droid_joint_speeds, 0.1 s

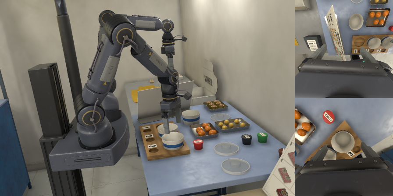R joints -16 32 6 115 -31 45 76, 391 -92 975, 1 0 -100, -50 -86 -1, 110. L joints -14 11 -16 91 -18 79 2, 430 294 1161, 0 0 -100, 0 -100 0, 110. Torso joints 577. Base. Camera 329 -1271 1472, -3 96 -29, 99 0 -11

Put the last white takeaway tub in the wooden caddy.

[0.51, -0.14, -0.08, -0.21, 0.06, 0.10, -0.71, 0.34, -0.05, 0.53, 0.08, -0.12, 0.09, -0.33, 0.24, 0.00, 0.000, 0.000, 0.000, 0.00]
